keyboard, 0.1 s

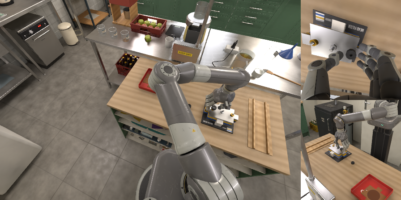R 424 762 452, 0 100 1, -99 0 16, 45, tips 0 -35 176, 30 32 178, 0 33 178, -30 32 178. Base. Camera 1729, 0 83 55, 100 0 0

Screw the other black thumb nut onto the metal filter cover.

> r9 q1 x1
